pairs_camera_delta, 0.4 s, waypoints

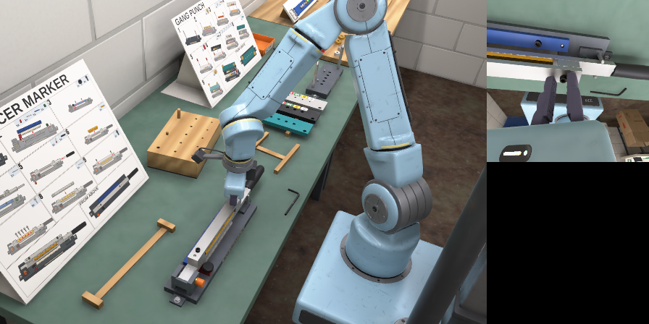R -21 74 1146, -9 78 62, 7 -62 78, 17. Base. Camera 1717, 9 -78 -62

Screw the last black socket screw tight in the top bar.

position x=-1 y=+0 z=+0 rotation rx=+0.1 ry=-1.2 rz=-1.2 grip=-17
